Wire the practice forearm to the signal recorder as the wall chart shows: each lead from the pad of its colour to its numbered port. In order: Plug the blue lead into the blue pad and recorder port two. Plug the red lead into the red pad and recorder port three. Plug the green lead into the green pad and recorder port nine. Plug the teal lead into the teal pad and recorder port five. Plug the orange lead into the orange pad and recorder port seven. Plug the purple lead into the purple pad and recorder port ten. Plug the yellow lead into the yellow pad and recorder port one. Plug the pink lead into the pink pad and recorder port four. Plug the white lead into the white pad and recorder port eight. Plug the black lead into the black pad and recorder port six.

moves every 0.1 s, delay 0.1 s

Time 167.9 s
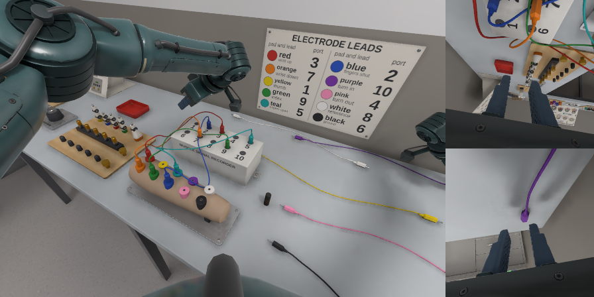C542 R668610336569568474535500594028e618543282 L473573382441568543441500419028e452517310 E500542

hold
hold
R504503501501499500496
R509507502
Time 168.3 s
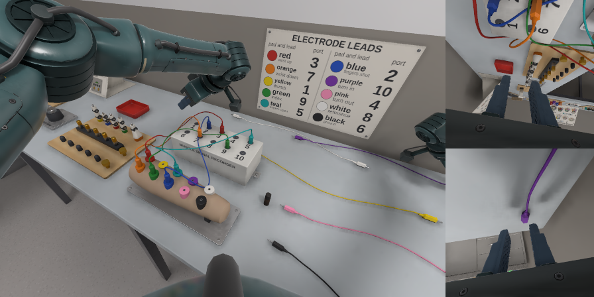C542 R668610337568568474536500593028e617543282 L473573382441568543441500419028e452517310 E500542

R513510501
R513511500
R512511499
R509510498
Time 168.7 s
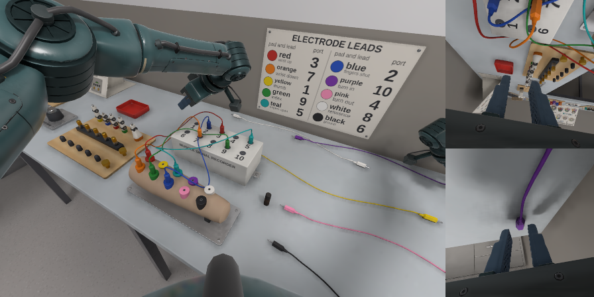C542 R674615337568568475535500594024e616547284 L473573382441568543441500419028e452517310 E500542

R504507499
R502505499
hold
hold
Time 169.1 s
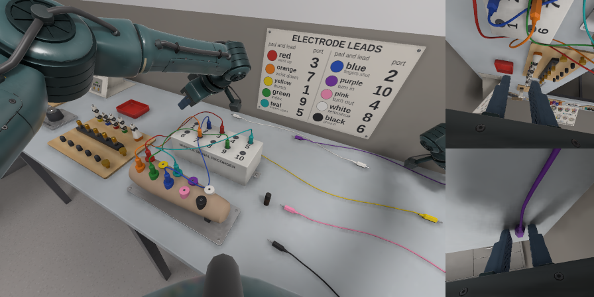C542 R676618336568568475535499594024e615550285 L473573382441568543441500419028e452517310 E500542

R500500500500500500476
hold
hold
hold
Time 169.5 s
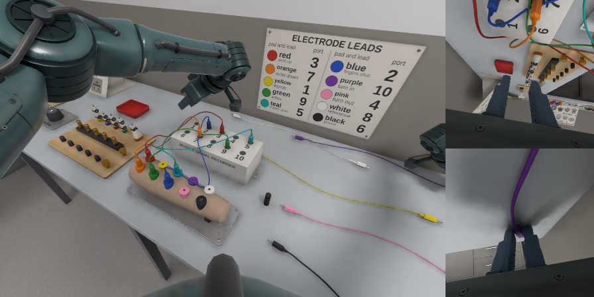C542 R676618336568568475535499594013e615550285 L473573382441568543441500419028e452517310 E500542

hold
hold
R500495500
R500489500
R499480500
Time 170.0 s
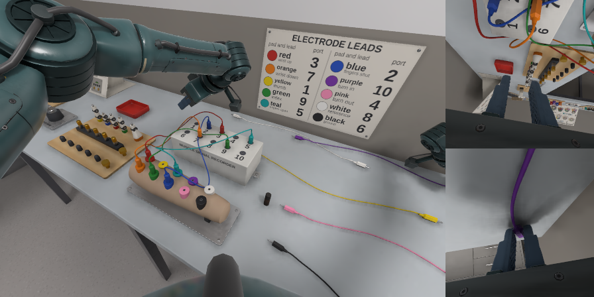C542 R676616336569568475535499594013e615549285 L473573382441568543441500419028e452517310 E500542

R497474501
R490475500500500501500
R482481499500500502500
R473489497501500502500e507485491 Le500500500
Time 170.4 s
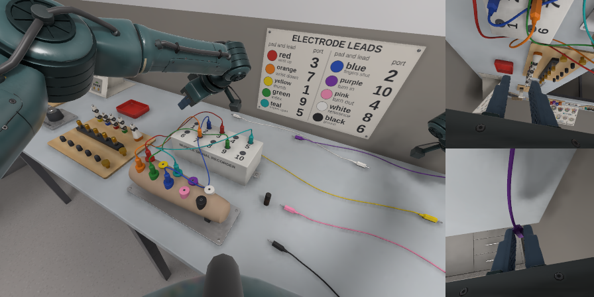C542 R672606336568569475535500594013e618543281 L473573382441568543441500419028e452517310 E500542

R464496497501501503500
R460499496501501503500
R459500496501501504500
R459500496501501504500
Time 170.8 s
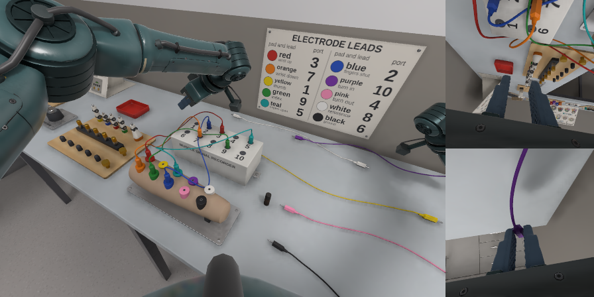C542 R657604335565572476535499594013e621538277 L473573382441568543441500419028e452517310 E500542

R458500497500501503500
R458500497501501503500
R458501496501500504500e498496503
R459500496501500504500
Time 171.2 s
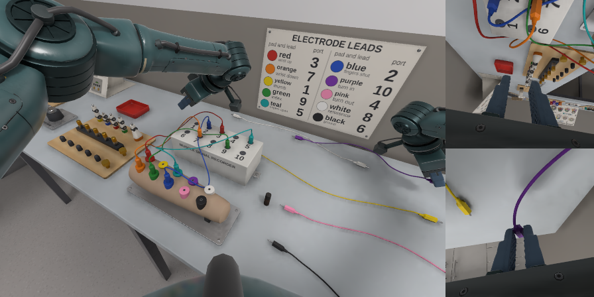C542 R639604333562575477536499593013e622537276 L473573382441568543441500419028e452517310 E500542

R459500497501501504500
R459500497501501504500
R459500496501500503500
R459501496500500503500
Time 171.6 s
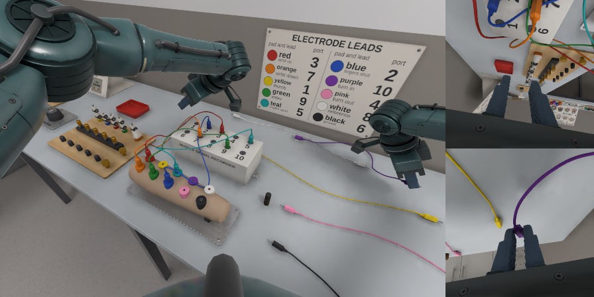C542 R621604331558579478536499593013e620536278 L473573382441568543441500419028e452517310 E500542

R459501496500501503500e490497513
R459500496501501504500
R459499497501500504500
R459500496501500504500
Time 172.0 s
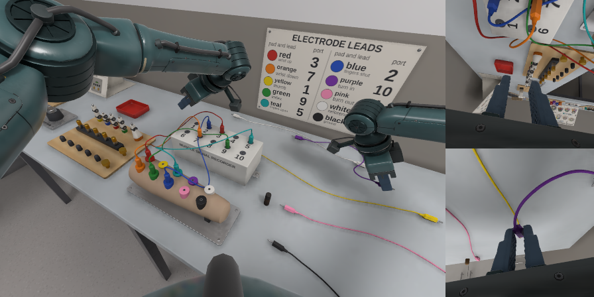C542 R603604330554582479536500593013e617535283 L473573382441568543441500419028e452517310 E500542

R459501496501501503500
R459500496501501503500
R459500496501500504500
R461500497501500504500e485500514
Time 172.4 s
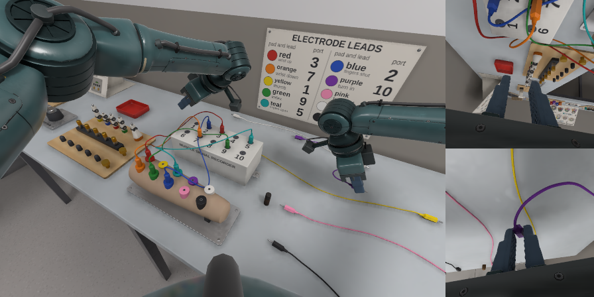C542 R584604328550584480537500593013e612536289 L473573382441568543441500419028e452517310 E500542

R465500497e484497514
R474499498500500502500
R483500498500500502500
R492500499
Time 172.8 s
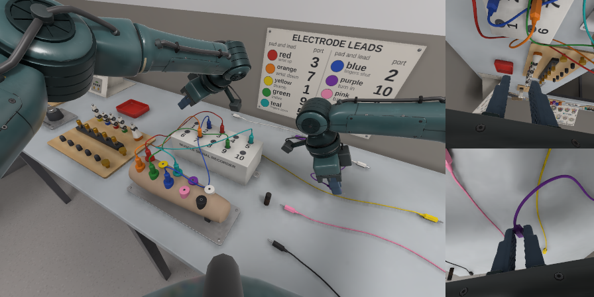C542 R571603327547586481537500593013e605536295 L473573382441568543441500419028e452517310 E500542

hold
hold
hold
B500499495
B499495482
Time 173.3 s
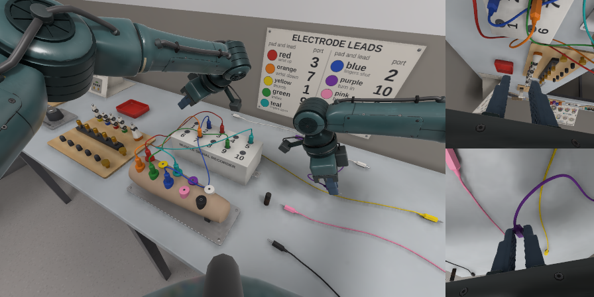C542 R570603327546587481537501593013e605536295 L473573382441568543441500419028e452517310 E500542

B498489464
B498484449
B497482441
B497482441
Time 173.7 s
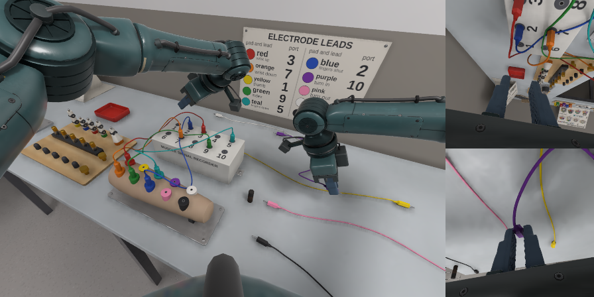C542 R570603327546587481537500593013e605536295 L473573382441569543441500419028e452517310 E500542

B497484447
B498488461
B499494480
B502497489
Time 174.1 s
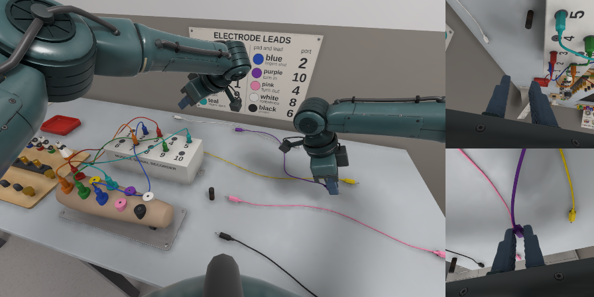C542 R570604327546587481537501593013e604536295 L473572382441568543441500419028e452517310 E500542

B508493481
B514486464
B519480449
B521477441
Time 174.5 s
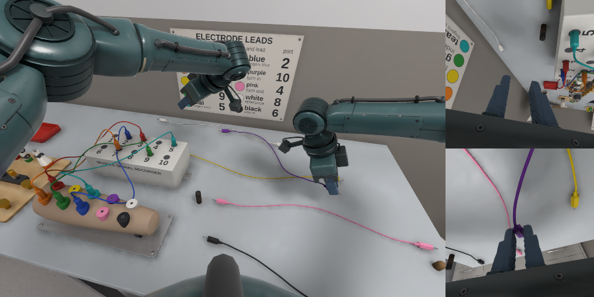C542 R570603327547586481537500593013e605536295 L473573383441569543441501419028e453517310 E500542

B521478442
B519481449
B514486463
B507493481
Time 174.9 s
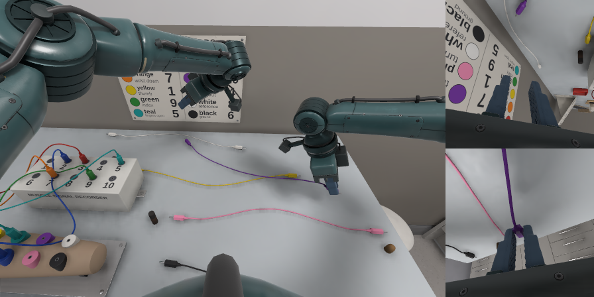C542 R570604327546587481537501593013e604536295 L473573382441568543441500419028e452517310 E500542

hold
hold
hold
hold
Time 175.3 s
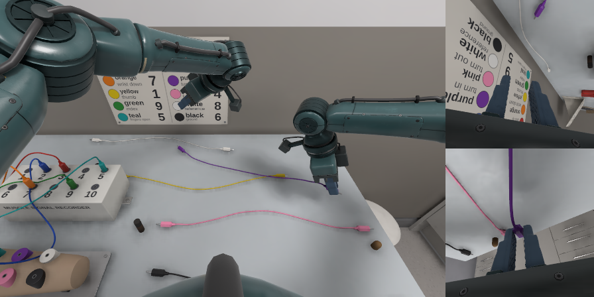C542 R570603327546587481537500593013e605536295 L473573382441568543441500419028e452517310 E500542

hold
hold
L496500498500503500500
L491502495500506500500
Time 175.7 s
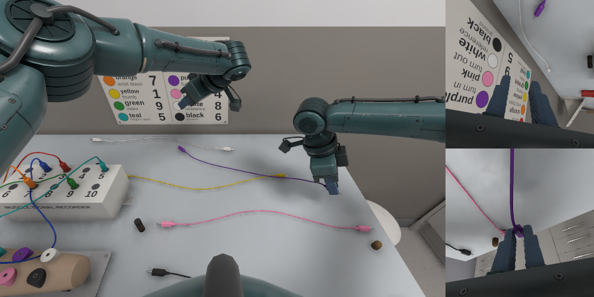C542 R570603327546587481537501593013e605536295 L473573382441568543441500419028e452517310 E500542

L486507492500509500500
L485515490500510500500
L488528492500508500500
L493541496500505500500e487522507
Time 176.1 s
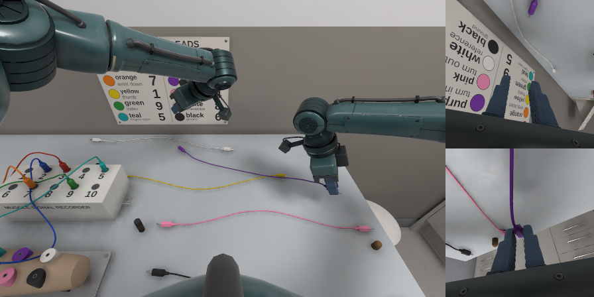C542 R570603327546587481537501593013e605536295 L468576379447568550432500427028e441513309 E500542

L497550498e495532509
L500552499
L501547499e504536507
L501540500e502534505
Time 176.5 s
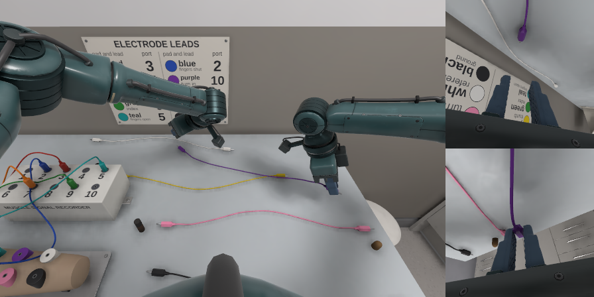C542 R570603327546587481537501593013e605536295 L466596378449568552429500430028e439525312 E500542

L500528500
L500516500
L500507500
hold
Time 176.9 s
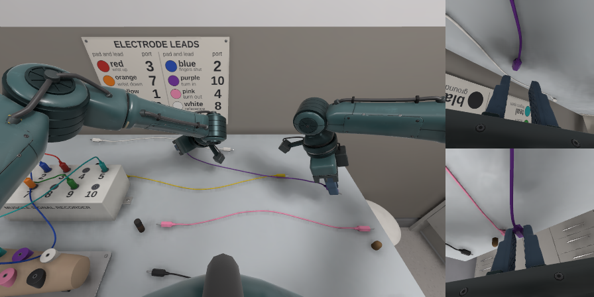C542 R570603327546587481537501593013e605536295 L466609378449568552429500430028e440535314 E500542

hold
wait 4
L499500500
hold
hold
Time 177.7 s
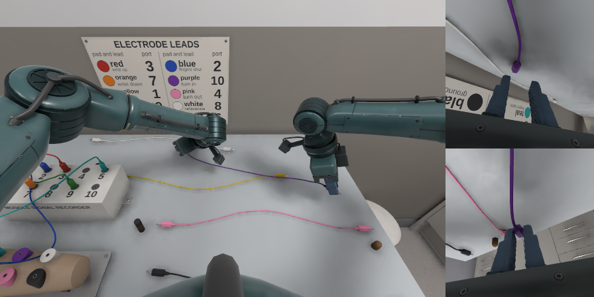C542 R570603327546587481537501593013e605536295 L466610378449568552429500430028e440536314 E500542

hold
L500504503499500500494
L500509506
L500512508
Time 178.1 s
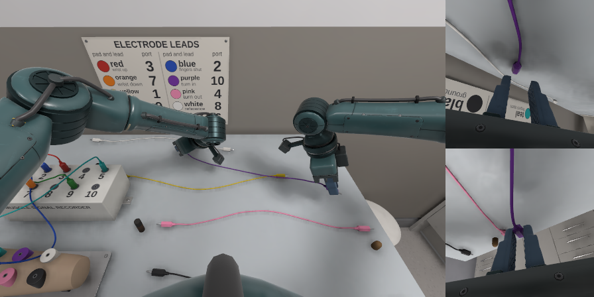C542 R570603327546587481537500593013e605536295 L466611379449568552429500430022e440536314 E500542

L498513509
L496512508
L496510506
L497507503e496509499
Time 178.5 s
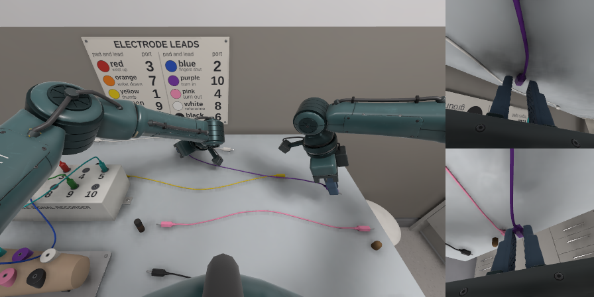C542 R570603327546587481537501593013e605536295 L465616383449569552429499430022e442541314 E500542

L499505501e495510499
hold
L500502500500500500479
hold
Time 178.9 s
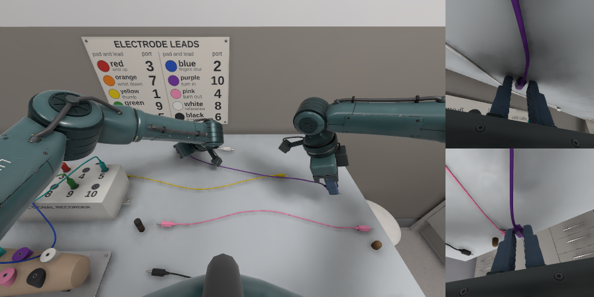C542 R570603327546587481537500593013e605536295 L464617383449568552429500430021e441544314 E500542

L499502500
hold
hold
hold
L500497499
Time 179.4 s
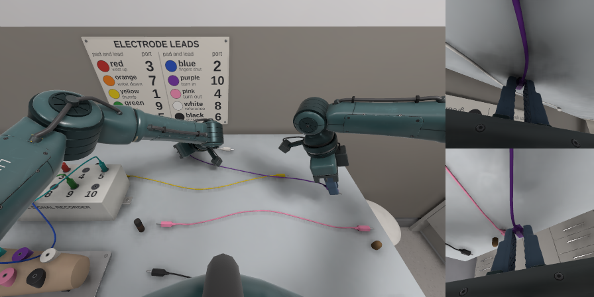C542 R570603327546587481537500593013e605536295 L464617384449568552429500430013e441544314 E500542

R498500501 L500491499
R496498502 L501480499499500499500
R494496502501500501500 L500473498499499498500
R490490504502500504500 L496469495497496497500
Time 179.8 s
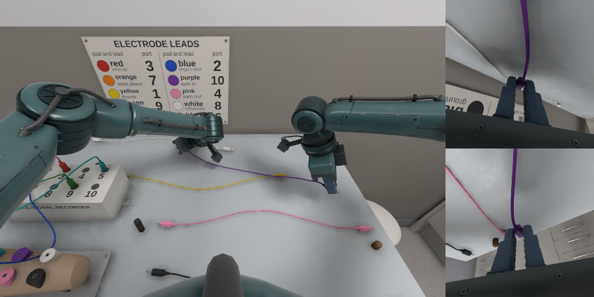C542 R569603327546587481537500593013e604536296 L465611383449569551429500430013e440541314 E500542

R484483506502499506500 L491466492495493495500
R479476507503499508500 L486466489493490492500
R476471508504499509500 L482467487492488490500e478478495
R474469509504499510500 L481467487492488490500
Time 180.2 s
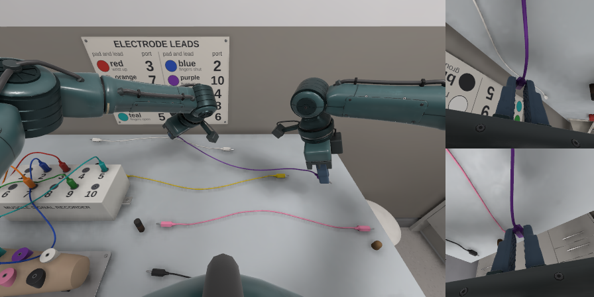C542 R561594330537592486536500593013e603533296 L460597379451578539437500422013e432533313 E500542

R474469509503499511500 L481466487492488489500
R474469509503500511500 L481466487492487488500
R474469509504500511500 L480467486493487488500
R474470509504499510500e493486502 L481468487494488488500
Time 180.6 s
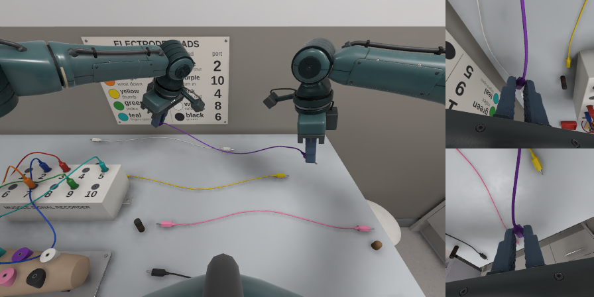C542 R549581334522597491535501594013e601528297 L452582373460589521453500412013e422525310 E500542

R474472509504499510500 L481470487494488488500
R474478509504499511500 L481476486495487488500
R474484509504499511500 L480483487495487488500
R475489509504499511500 L481489487496488487500e476498487
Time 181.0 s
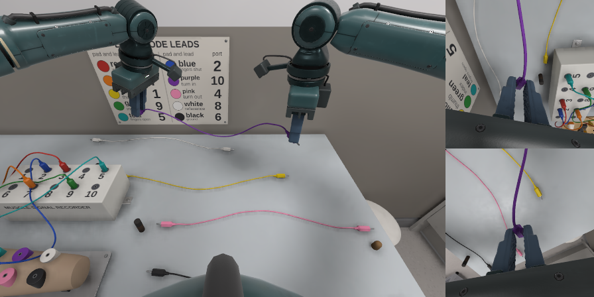C542 R538570338507600497533500594013e598524298 L443570367475597508471500404013e411521305 E500542

R475492509504499511500 L481493486497488487500e474500485
R474493509503499511500 L481494486498488487500e473503484
R473494509503499510500 L481494486498487486500
R474494509504500510500 L481494487498487486500
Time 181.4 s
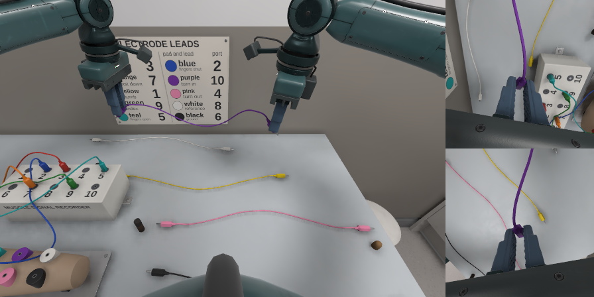C542 R526566342490600502532501595013e596524300 L434566361495600501489500401013e400521299 E500542

R475494509504500511500 L481494487499488487500
R475494509504499511500 L481494486500488487500
R474494509504499511500 L481494486501488486500
R474493509504499511500e495502503 L481494487501488486500
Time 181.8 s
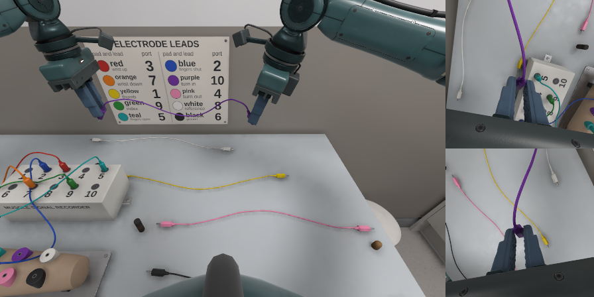C542 R515563346475596508531500595013e593526302 L426564355516599501508500400013e388524290 E500542

R475493509503499511500 L482494487502488486500
R475494508503499511500 L482494486503488487500
R474494508503500510500 L481494486503488487500
R474494509504500510500 L481494487504488487500
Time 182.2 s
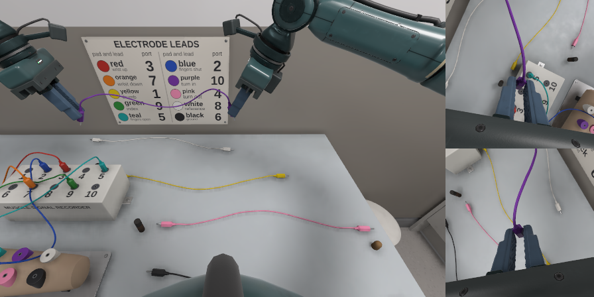C542 R504561349459591512529501596013e590528304 L418561349535593509526500403013e377528277 E500542

R475493509504499511500 L481494487504488487500
R475494509503499511500 L481494486505488487500
R475494509503500511500 L482494487505488488500
R475494508503500510500 L483494487506489489500
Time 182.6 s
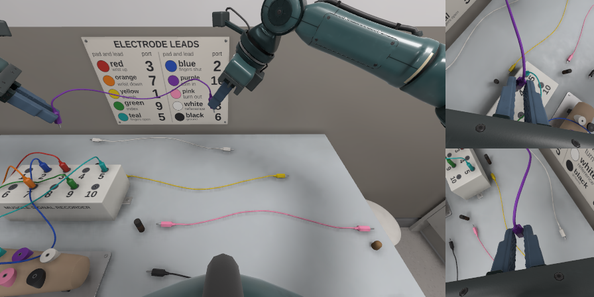C542 R492558353445582516528501596013e586532306 L409558343550584523543500410013e369533262 E500542

R478495508503499509500e492504503 L484494488506490490500
R484496506503499507500 L488496492504492492500
R490497504502500505500 L492498495503495495500
R496499502 L497499497501498498500
